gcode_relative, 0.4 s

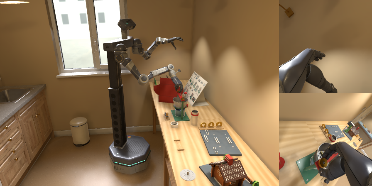R 610 -80 227, 0 1 -100, 80 -60 -1, 34, tips 15 22 125, 24 71 125, 7 72 126, -10 41 58, -22 40 52. L 519 419 599, 73 22 -64, -62 -19 -77, 96, tips 15 12 123, 21 -106 124, 4 -106 125, -13 -107 122, -28 -104 102. Base. Camera 907 -1926 942, -33 87 -37, 94 34 -4

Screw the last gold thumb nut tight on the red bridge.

T1 G91 G1 X-0.3 Y0.4 Z-0.5 A-0.1 B-0.1 C45.5 S35.1
T1 M100 (ring) 0.1 0.6 4.8
T1 M100 (little) -0.8 0.1 3.2
T2 G91 G1 X0.2 Y0.5 Z-0.2
